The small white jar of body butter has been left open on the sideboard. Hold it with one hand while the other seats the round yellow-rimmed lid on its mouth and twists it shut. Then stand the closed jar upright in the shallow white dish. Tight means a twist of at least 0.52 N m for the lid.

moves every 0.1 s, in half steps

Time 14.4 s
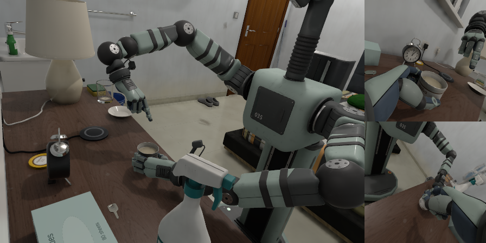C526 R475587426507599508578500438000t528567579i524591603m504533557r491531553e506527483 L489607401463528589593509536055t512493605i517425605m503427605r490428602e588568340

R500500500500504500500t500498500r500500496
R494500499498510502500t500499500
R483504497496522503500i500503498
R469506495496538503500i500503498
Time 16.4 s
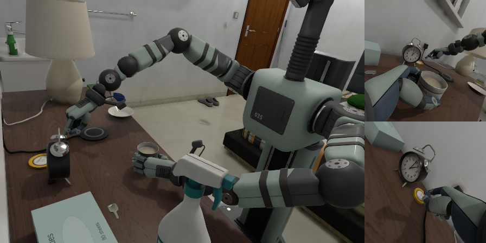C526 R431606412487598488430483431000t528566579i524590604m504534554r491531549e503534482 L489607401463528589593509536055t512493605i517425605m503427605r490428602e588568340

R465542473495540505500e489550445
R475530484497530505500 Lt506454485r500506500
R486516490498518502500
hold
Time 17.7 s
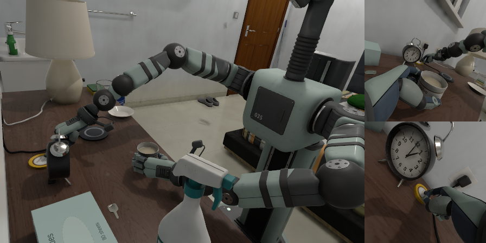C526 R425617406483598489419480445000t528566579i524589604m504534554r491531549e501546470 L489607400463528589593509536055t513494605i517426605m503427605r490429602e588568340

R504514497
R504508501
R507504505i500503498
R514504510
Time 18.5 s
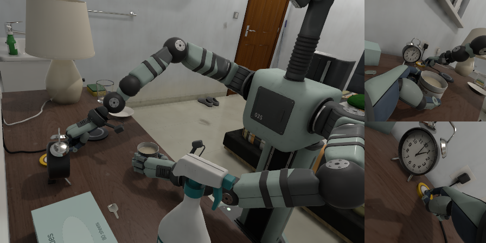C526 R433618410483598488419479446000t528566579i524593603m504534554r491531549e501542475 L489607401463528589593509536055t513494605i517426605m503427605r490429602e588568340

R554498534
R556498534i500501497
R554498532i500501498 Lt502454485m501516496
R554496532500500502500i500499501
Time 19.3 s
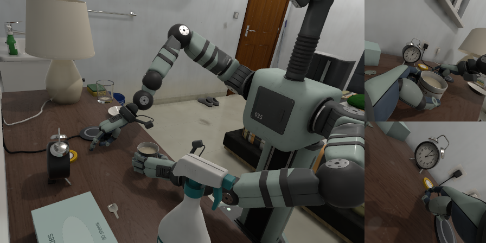C526 R452619423482598489419479446000t528566579i524592602m504534554r491531549e504531491 L489607401463528589593509536055t512493605i517426605m503427605r490428602e588568340

R527492514
R515484508
R504472501500494498500
R495464495501484496500
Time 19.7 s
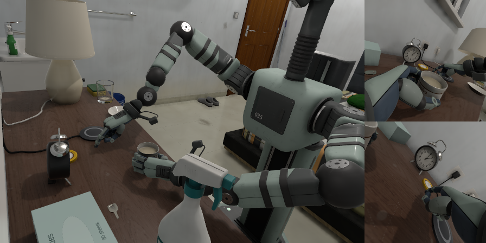C526 R455615424484598488420480444000t528566579i524592602m504534554r491531549e505529495 L489607401463528589593509536055t512493605i517426605m503427605r490428602e588568340

R486464490505472491500
R479468483506460489500
R474470478508450487500
R474470476508446485500
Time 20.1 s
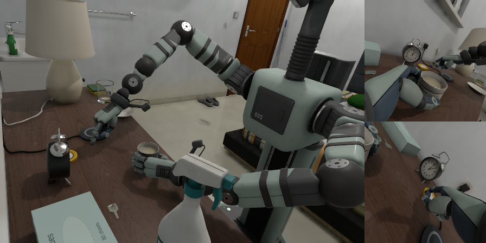C526 R452609421493599490436488424000t528566579i524592602m504534554r491531549e505528496 L489607401463528589593509536055t512493605i517426605m503427605r490428602e588568340

R476470475508446485500
R476472477506446485500
R478474479506450487500
R483478482506458489500
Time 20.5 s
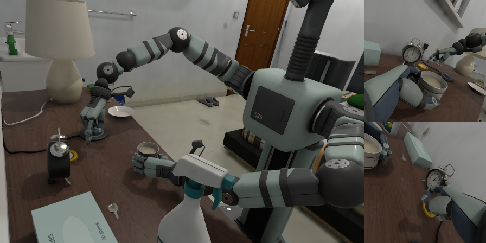C526 R446603416507600496472498404000t528566579i524592602m504534554r491531549e502534487 L489607401463528589593509536055t512493605i517426605m503427605r490428602e588568340

R492484487503472491500
R499492494501488496500
R502496502
R505498503500500500500
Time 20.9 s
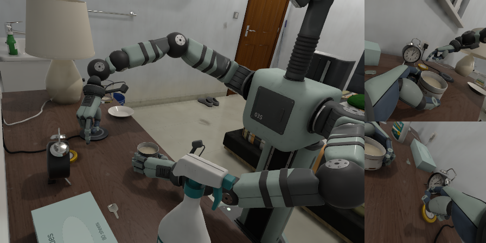C526 R445602415510599498481500402000t528566579i524592602m504534554r491531549e501538482 L489607401463528589593509536055t512493605i517426605m503427605r490428602e588568340

R502498502
hold
hold
Rt500499501
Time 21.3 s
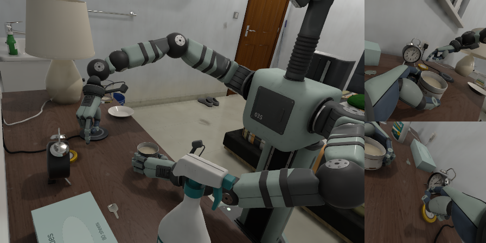C526 R445602415510599498481500402000t528566579i524592602m504534554r491531549e501538482 L489607401463528589593509536055t512493605i517426605m503427605r490428602e588568340

Rt499488512i498499501m500499508r500499503
Rt495468524i496497502m500506531r500499521
Rt490445525i494497502m500530547r499520547
Rt489443514i495495502m499549540r498552549
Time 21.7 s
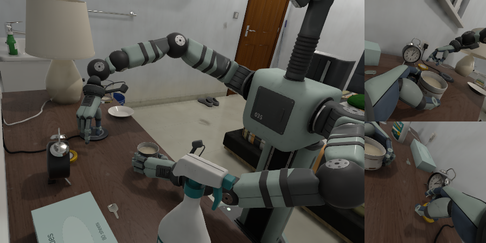C526 R445602415510599498481500402015t524537602i520590603m504539585r491530573e501538482 L489607401463528589593509536055t512493605i517426605m503427605r490428602e588568340

Rt490459503i497498501m499544520r498556531
Rt493474497i499500501r499541507
Rt496486497m500514500r500516498
Rt498492498m500509500r500507498
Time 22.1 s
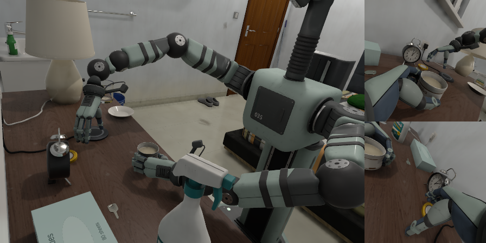C526 R445602415510599498481500402081t513492604i518588605m503585605r489587603e501538482 L489607401463528589593509536055t512493605i517426605m503427605r490428602e588568340

Rt499496499i500501500
hold
R500498500500508500500
R496498499500518502500
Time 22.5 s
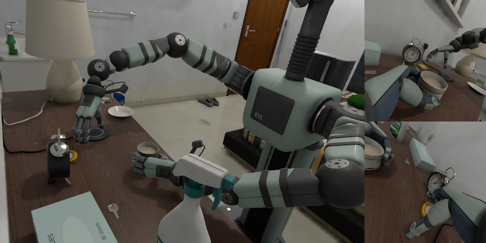C526 R445602415511599498479500402081t513489603i518589604m503589605r489590602e501538482 L489607401463528589593509536055t512493605i517426605m503427605r490428602e588568340

R490496498500532502500
R483498497500546500500
R477498494500554500500
R474498490502558500500
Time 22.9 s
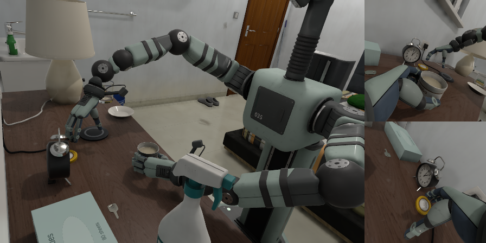C526 R440602414509599495446500416081t513489603i518589604m503589605r489590602e502535482 L489607401463528589593509536055t512493605i517426605m503427605r490428602e588568340

R468498479502558500500
R463496469500558502500
R459500460500556502500 L502498500t505454485r501506500
R459498458500552502500
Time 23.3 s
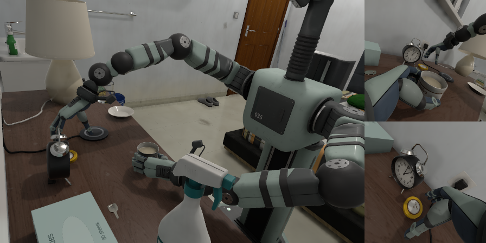C526 R431602407506599492417501444081t513489603i518589604m503589605r489590602e504537471 L489607401463528589593509536055t512493605i517426605m503427605r490428602e588568340

R470500464500542500500
R482498475500528500500
R492498489500514502500
hold
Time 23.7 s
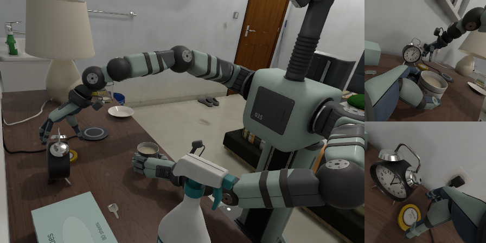C526 R427602402504599491409500460081t513489603i518589604m503589605r489590602e506545458 L489607400463528589593509536055t513494605i517426605m503427605r490428602e588568340

hold
R505498503500500500500
hold
hold
R505508503
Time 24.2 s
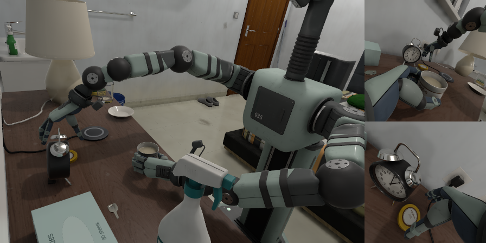C526 R427602402504599491408500460081t513489603i518589604m503589605r489590602e506545458 L489607400463528589593509536055t513494605i517426605m503427605r490428602e588568340

R505522503
R505536503
R504544501
R504542501
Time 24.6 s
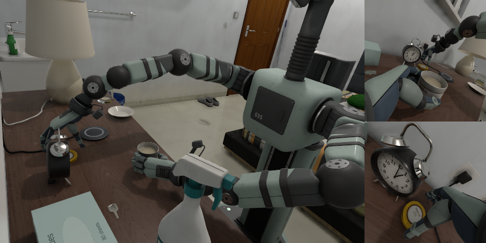C526 R427610402504599491409500460081t513489603i518589604m503589605r489590602e505548458 L489607401463528589593509536055t513494605i517426605m503427605r490428602e588568340

R505536503
R505528503
R505522503
R504516501
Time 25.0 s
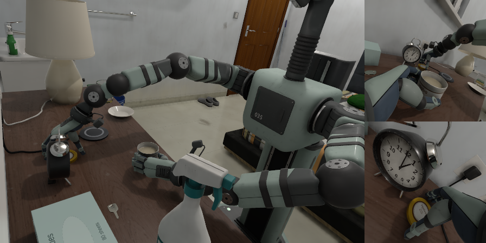C526 R427616402505599491409500460081t513489603i518589604m503589605r489590602e504551458 L489607401463528589593509536055t513494605i517426605m503427605r490428602e588568340

R502508502
R502502502 Lt503454485
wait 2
Rm500501500
Rt500503501i500496501m500499500r500499500
R505502503i500497501m500501500r500496500
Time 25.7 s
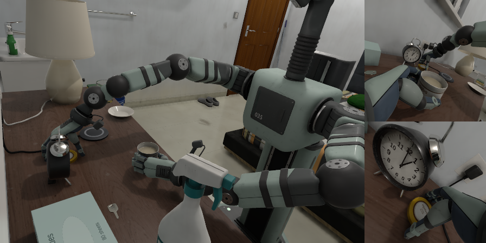C526 R427616402504599491409500460081t513491604i518587605m503589605r489589602e504552458 L489607401463528589593509536055t513494605i517426605m503427605r490428602e588568340

Rt500507502i500495501m500498500r500493500
R505502503t500514503i500492502m500495501r500494500
Rt500522503i500487502m500492501r500496500
R505502503t500522502i500488502m500491501r500497500
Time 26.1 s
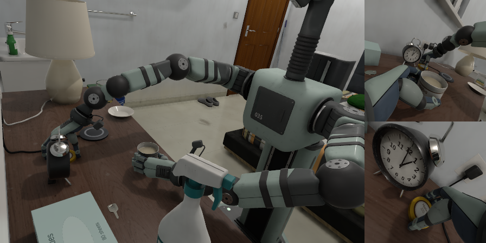C526 R427616402504599491409500460070t513502606i518580606m504588605r489582602e504552458 L489607401463528589593509536055t513494605i517426605m503427605r490428602e588568340

Ri500489501m500491501
Rt501516500i499487501
Ri499486501r500497500
R505500503r500496500
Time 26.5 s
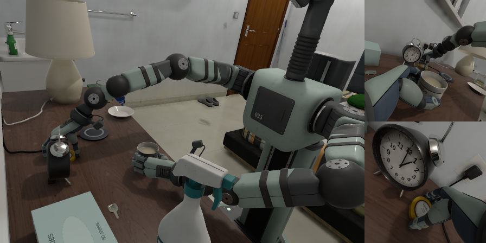C526 R427616402504599491409499460065t512505607i518580606m504584606r489581602e504552458 L489607401463528589593509536055t513494605i517426605m503427605r490428602e588568340

R507494505t502516500
R509484507m500495500
R509474509
R509470509
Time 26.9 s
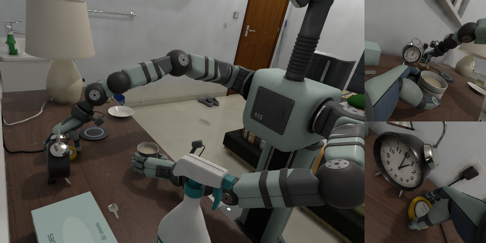C526 R428613403504599491409500460065t513504607i518579606m503582606r489579602e504549460 L489607401463528589593509536055t513494605i517426605m503427605r490428602e588568340

R509476509t500518499r501497500
R507486507
hold
R504498501i499486500
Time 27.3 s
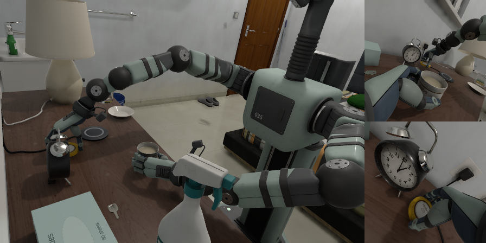C526 R428611403504599491408500460065t513504606i518579606m503582606r490579602e504546461 L489607401463528589593509536055t513494605i517426605m503427605r490428602e588568340

hold
hold
Rt500520499m500496500r500497500 Lt502454485
hold
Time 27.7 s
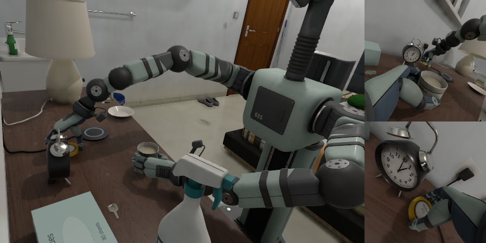C526 R429611403504599491408500460064t513503606i518579606m503582605r489579602e504546461 L489607401463528589593509536055t512494605i517426605m503427605r490428602e588568340

hold
hold
R511492508500492500500 L502498502500502500500
R519484515500482500500 L501498504500504500500
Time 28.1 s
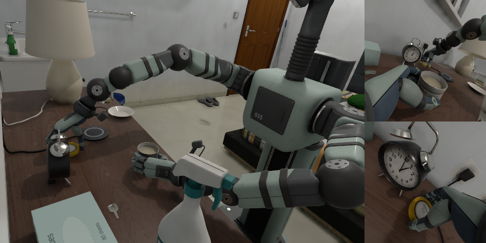C526 R430610404505599491410501456064t513503606i518579606m503582605r489578602e504545462 L489607401464528589593508535055t511493604i517426605m503427605r490428602e588568340

R528474526500466500500e490472552 L499496506500506500500
R539468532500454500500 L497494509500508500500
R546464537498446500500 L497494509500510500500
R548462537498444500500 L497496509500510500500
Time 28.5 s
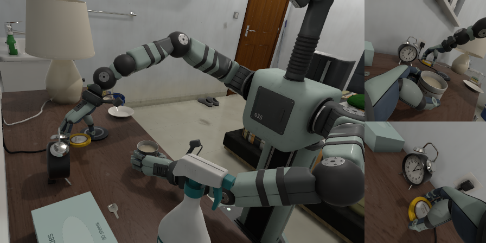C526 R437604411507599493429500429064t513503606i518579606m503582605r489578602e503537476 L488606402469528591595508530055t511493604i517426605m503427605r490428602e587568341

R549466531500442500500 L497496507500508500500
R548468523500440498500 L497496507500510500500
R549472515500440498500 L497496507500510502500
R548472511500440500500 L497496507500510502500
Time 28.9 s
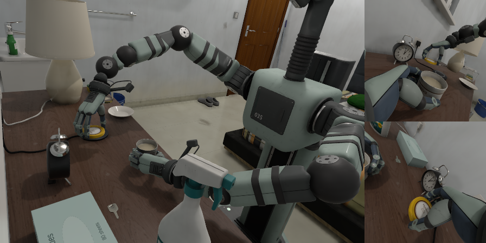C526 R447598415510599497465500406064t513503606i518579606m503582605r489578602e503532485 L487606404476528593597509523055t511493604i517426605m503427605r490428602e585568343

R548474509500440500500 L497496509500510500500
R548474507500438500500 L497496509500510500500t505454485r500505500
R550476506500438498500 L497496509500510500500
R550476506500438498500 L497496507500508500500
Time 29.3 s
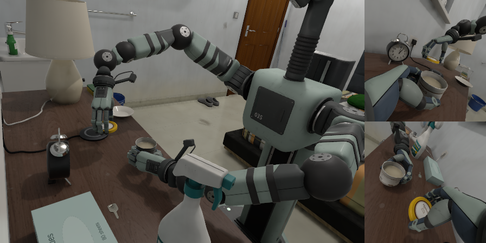C526 R457593417510599501509500400064t513503606i518579606m503582605r489578602e504531485 L487605406483528594598508516055t512493605i517426605m503427605r490428602e582568345

R550476506500440500500 L497496509500510500500
R550476506500440500500 L497496509500510500500
R547478505500440500500 L497494509500510500500
R546482499500442500500 L497494507500510500500
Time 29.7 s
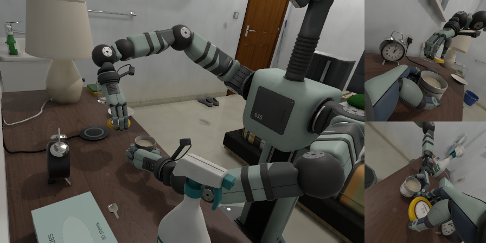C526 R466589419508600506551501414064t513503606i518579606m503582605r489578602e504531482 L486605407489528595599508509055t512493605i517426605m503427605r490428602e580569347

R543486493500444500500 L497496507500510500500
R543492489500444498500 L497496507500508502500
R543494487500446498500 L497496509500510502500
R542494485500446500500 L497496509500510500500
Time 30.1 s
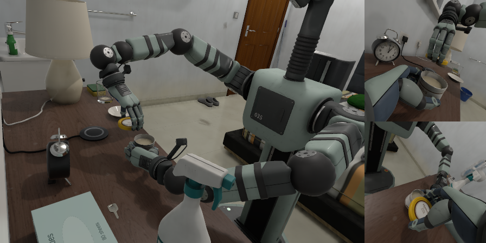C526 R474588416506599509580500440064t513503606i518579606m503582605r489578602e504534475 L485605409496528596600509501055t512493605i517426605m503427605r490428602e577570349

R543494487498446500500 L497494509500510500500
R543496487498446500500 L497494509500510500500
R541496488500448500500 L497496509500510500500
R537496488500450500500 L499496508500508500500
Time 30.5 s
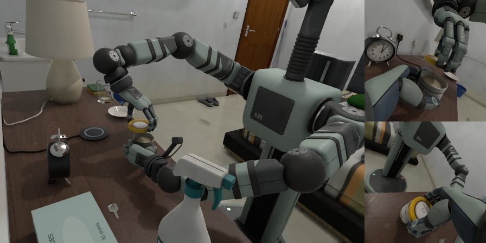C526 R482587414502599510597500475064t513503606i518579606m503582605r489578602e506536467 L484604411503528596600508494055t512493605i517426605m503427605r490428602e575571352

R531496491500462500500 L499496506502506500500
R521496495500476500500e508504476 L501496504
R512496498500488500500 L503498504500502500500
R506498501 L502496502
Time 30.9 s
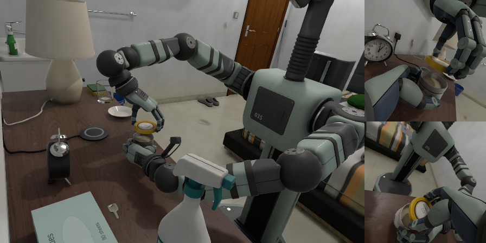C526 R485586412501599510600500491064t513503606i518579606m503582605r489578602e508536463 L484604411506527596599508492055t512493605i517426605m503427605r490428602e574572353

hold
hold
hold
Rt499520499r501497501
hold
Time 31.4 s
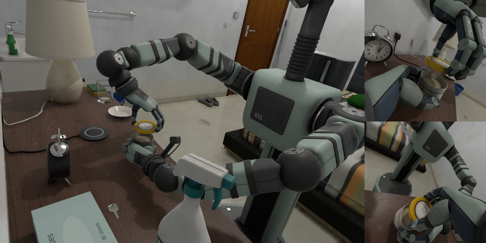C526 R485587412501599510600500491064t512503606i518579606m503582605r489579602e507536463 L483604411505527596599508492055t512493605i517426605m503427605r490428602e573572353

L504496501
hold
Rt501520499r501498500
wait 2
R503506504
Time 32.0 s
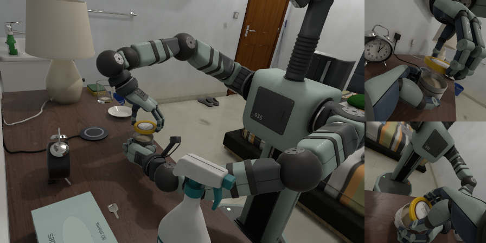C526 R485587412501599510600500491064t512503606i518579606m503582605r490579602e507536463 L484604411505527596599508492055t512493605i517426605m503427605r490428602e574571353

R501514506
R499524508500500502500 L502498502
R497528509
R499524506
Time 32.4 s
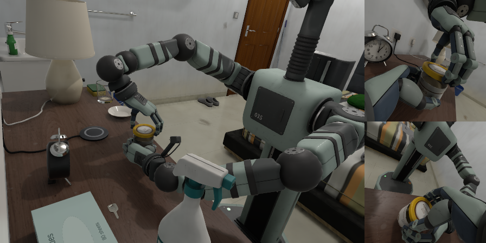C526 R484591414500599510600501491064t512503606i518579606m503582605r490579602e507537463 L484604411505527596599508492055t512493605i517426605m503427605r490428602e574572353

R501518504500500502500
R503514504t502520499i499486500 Lt506455485i499530495
R505510503
R504508501
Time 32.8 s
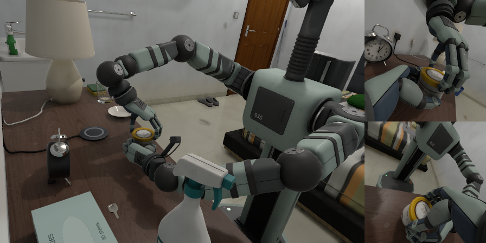C526 R484594414500599510600501491064t512503606i518578606m503582605r490579602e507537463 L484604411505527596599508492054t514494605i516426605m503427605r490428602e574572353

R502506502498502500500
R504504501500514500500
R504500501500530502500 Lt502454484m501516497r501505499
R506500501500548502500
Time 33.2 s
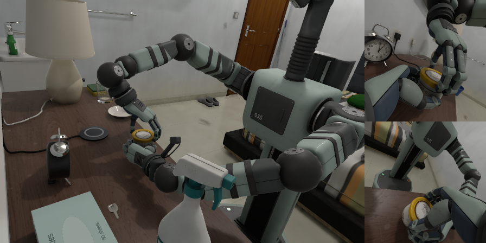C526 R484595414500599510598502481064t513503605i517578606m503582605r490579602e507536465 L484604411505527596599508492054t514494605i516426605m503427605r490429602e574572353

R507500503500562502500
R507500503501568504500
R506498501501570504500
R506498499501572504500t503520500m501496500r500497500
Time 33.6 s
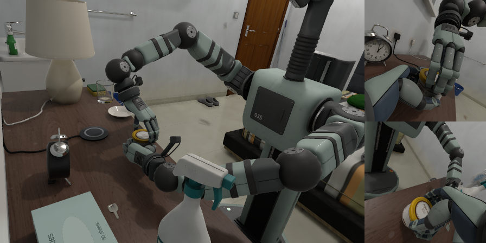C526 R485596414503600509579503439064t512504605i518579606m503582605r490580602e508527475 L484604412506527596599508492054t512493604i516426605m503427605r490428602e573572353

R504498499500572502500
R504500499501570504500
R504500499501570504500
R506500499501570504500
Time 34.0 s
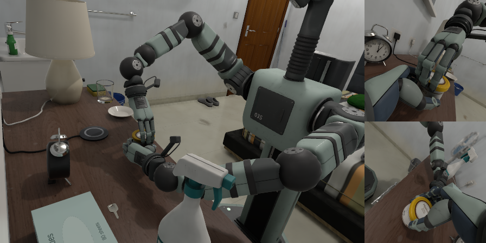C526 R485596414506600507539504408064t513504606i518579605m504582605r490580602e513518484 L484604412506527596599508492054t512493604i516426605m503427605r490428602e573572354

R504500499501570504500
R504500499501570504500e518476525
R504500497500568502500
R504498499500558502500
